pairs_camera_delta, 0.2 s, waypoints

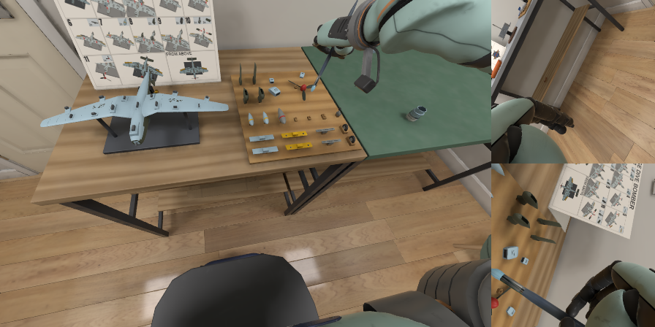R 193 -253 388, 41 -18 89, -80 -53 26, 0, tips 15 29 90, 16 45 92, 6 37 55. L -570 329 252, -1 67 75, 100 -2 2, 81, tips 13 10 103, 18 -89 104, 3 -90 105. Base. Camera 1224, 5 -49 -87

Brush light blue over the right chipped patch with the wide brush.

R: position x=-98 y=-1 z=-16 rotation rx=-1.5 ry=-4.0 rz=-4.3 grip=+1 thumb thumb_x=+0 thumb_y=+3 thumb_z=-2 index index_x=+0 index_y=-3 index_z=-2 middle middle_x=+0 middle_y=+0 middle_z=+0 | L: position x=+1 y=+0 z=+0 rotation rx=+0.1 ry=+0.0 rz=+0.0 | base forward=-1 left=+1 turn_left=+0.0
